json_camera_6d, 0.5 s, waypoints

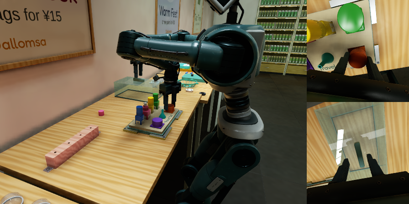R -93 -170 1232, -2 93 37, 42 -32 85, 46. L 82 20 1000, 0 93 36, 73 -25 63, 44. Base. Camera 1283, 1 -93 -36
{"right": {"position": [-0.093, -0.170, 1.232], "rotation": [-0.906, -0.168, 0.389, 0.423, -0.325, 0.846], "gripper": 0.046}, "left": {"position": [0.082, 0.020, 1.000], "rotation": [-0.680, -0.268, 0.682, 0.733, -0.245, 0.634], "gripper": 0.044}, "base": [0.000, 0.000, 0.000]}

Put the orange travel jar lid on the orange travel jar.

{"right": {"position": [-0.093, -0.169, 1.232], "rotation": [-0.906, -0.168, 0.389, 0.423, -0.325, 0.846], "gripper": 0.046}, "left": {"position": [0.082, 0.022, 1.001], "rotation": [0.343, -0.344, 0.874, 0.939, 0.121, -0.321], "gripper": 0.040}, "base": [0.000, 0.000, 0.000]}
